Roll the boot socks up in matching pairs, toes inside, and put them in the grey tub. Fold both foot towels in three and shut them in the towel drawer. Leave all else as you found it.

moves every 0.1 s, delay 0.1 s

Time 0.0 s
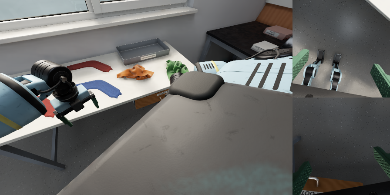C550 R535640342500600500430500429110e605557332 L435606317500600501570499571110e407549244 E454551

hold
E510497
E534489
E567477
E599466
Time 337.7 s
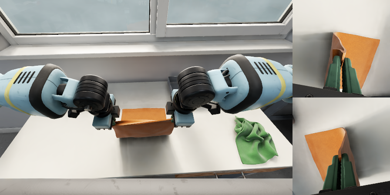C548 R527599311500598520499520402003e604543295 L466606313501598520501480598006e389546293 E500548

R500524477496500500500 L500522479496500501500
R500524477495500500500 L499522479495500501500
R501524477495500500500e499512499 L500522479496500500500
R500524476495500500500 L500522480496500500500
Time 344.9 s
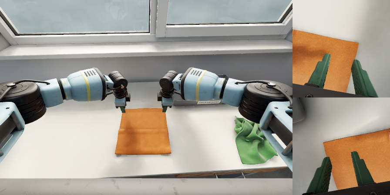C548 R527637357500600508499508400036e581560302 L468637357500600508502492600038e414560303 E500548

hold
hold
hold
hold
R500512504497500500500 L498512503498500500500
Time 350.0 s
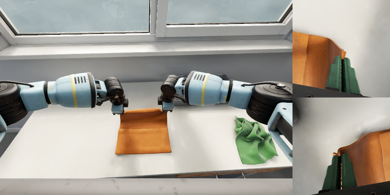C548 R527637350499599512499512401004e586560301 L467634345500599516501484599003e404557300 E500548

R501485474507500500500 L500489476507500500500
R501487473508500500500e517489495 L500492475507500500500e487493495
R500488473508500500500 L500495474508500500500
R500494471508500500500 L500499473509500501500
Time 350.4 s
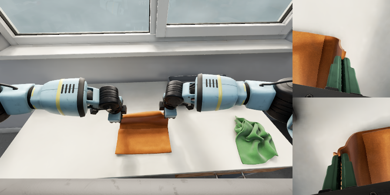C548 R527629337499597525499525403004e596554298 L467629333501596529501471596003e396554296 E500548

R500500470509500500500 L500502473509500501500
R500503469510501500500 L500505474509500500500
R500503470510501500500 L500507476509500500500
R500509473510500500500 L500512477509500501500
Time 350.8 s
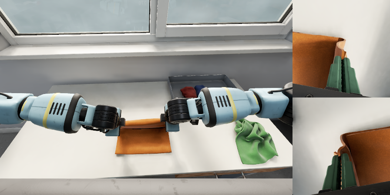C548 R527629324500592539498539408004e600557296 L467631322501591542501458591003e393558294 E500548

R500515475510500500500e498515498 L500515479509500501500
R500518476509500499500 L500517480508500500500
R500518478509500499500 L500517482507500500500
R500521482507500500500 L500519485506500500500
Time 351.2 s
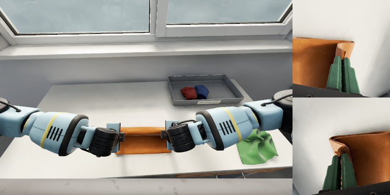C548 R526636314500586552499552414004e599565295 L467638313500585552501448585003e394566293 E500548

R500522487505500500500 L500521489505500500500e505516497
R500522490504500500500 L500520492505500500500e507512499
R500521491504500500500 L501519492504500500500e519494513
R500515493503500500500 L500513494503500500500e522483519
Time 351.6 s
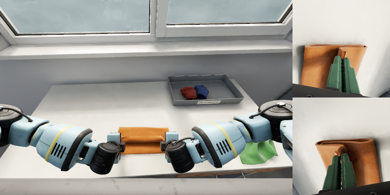C548 R526645310500582557499557418004e597571293 L467646310500582558501442582003e396571292 E500548

L499504499e512487511
L499501500
hold
hold
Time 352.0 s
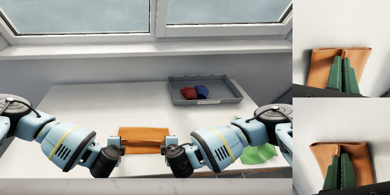C548 R526647308500581559499559419003e596574293 L467648309500581559501441581003e402567297 E500548

hold
R501501498498500500500 L500500499498500500500
R501502496496500499500 L500501497496500500500
R500502496496500499500 L500501496495500500500
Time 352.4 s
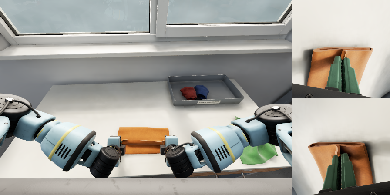C548 R526648308500582557499557418003e596574292 L467648308500582558501442582003e402566297 E500548

R500502497496500500510 L500501496495500500510
R501501499497500500505 L500500498496500500506
R501499501 L500499501498500500510
R499498503 L500499503
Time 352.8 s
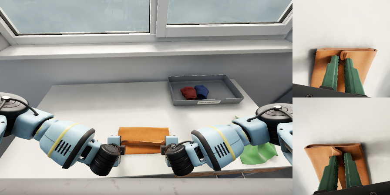C548 R527648307501585553499553415007e596574293 L467648307501585552501448585008e401565297 E500548

R499498503500500500516 L499498504500500500514
R500498504 L500497504
R500498504500500500524 L500497504500500500508
R500497504 L500498504
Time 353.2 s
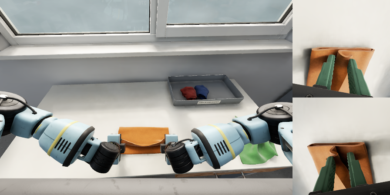C548 R527647309501585553499553415032e597573293 L467647309500585552501448585032e401564297 E500548

R500497503 L500498504
R500498499 L500498499
R500499494 L500498494
R500499492 L500499491
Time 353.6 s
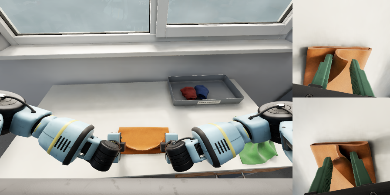C548 R527646308501585553499553415032e597572293 L467646309501585552501448585032e400563297 E500548

R500498492 L500499491
R500498491 L500498492
R500498491499500500507 L500497492499500500507
R500493493494500500500e501492503 L500493493495500500500
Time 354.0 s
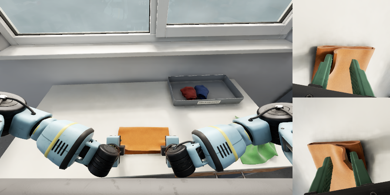C548 R526645305501585553499553415032e597573293 L467645305501585552501448585032e400564297 E500548

R500487495489500500514e504484505 L499487494489500500509e495481503
R500484495487500500500e505481504 L500484495486500500500e494475503
R501483496486500500500 L500483496486500500500e494476501
R506478501487500500500 L496479501487500500500
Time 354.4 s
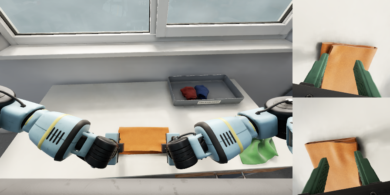C548 R527639302500593536499536407046e599565294 L466639303500593536501464593046e398555297 E500548

R512474507488500500497 L493474507488500500497
R514472509488500500500 L492472510488500500500
R515472510488500500496 L491472511488500500500
R515472510488500500500 L491472511488500500500
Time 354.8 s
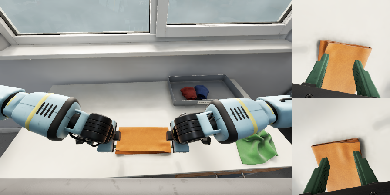C548 R532627305500598519499519402042e607555292 L463627306500598519501481598043e392543295 E500548

R515472510489500499500 L491471510488500500497
R514471510489500499500 L492471510488500500500e495479495
R513473509489500500500 L492473509489500500500
R509483506493500500500 L496483505493500500500
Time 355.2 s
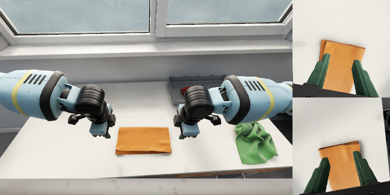C548 R538616309500600504499504400042e611548290 L460616310500600504501496600040e389537293 E500548

R504494502497500500497
R500500500499500500497
hold
hold
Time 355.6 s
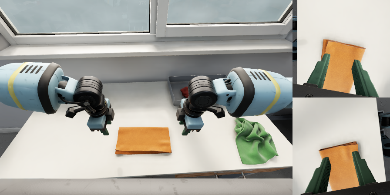C548 R539613310500600499499499400039e612546289 L459613311500600500501500600040e388534292 E500548

hold
B500499500
B500497500
L500500500 B499495500
B499492500
B499489500
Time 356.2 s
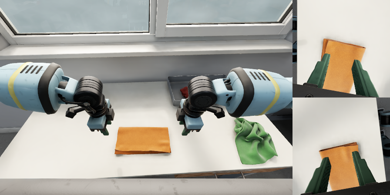C548 R539613310500600499499499400039e613546289 L459613311500600499501501600040e389534292 E500548

B499486500
B499484500
B499481500
B498479500
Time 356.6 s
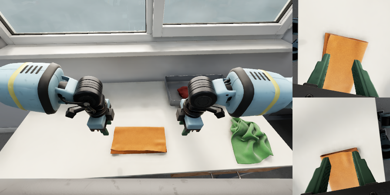C548 R539613310500600499499499400039e614546289 L459613311500600500501500600040e389534292 E500548

B498476500
B498474500
B498472500
B497471500
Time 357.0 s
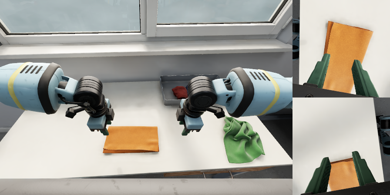C548 R539613310500600500499500400039e613546289 L459613311500600500501500600040e388534292 E500548

B497469500
B497467500
B498465500
B497464500
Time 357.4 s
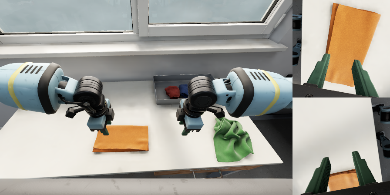C548 R539613310500600500499500400039e615546289 L459613311500600500501500600040e390534292 E500548

B497463500
B497462500
B497461500
B497461500
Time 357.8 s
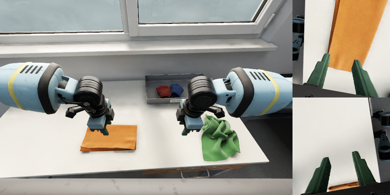C548 R539613310500600500499500400039e612546289 L459613311500600500501500600040e388534292 E500548

B497460500
B497460500
B496460500
B496461500
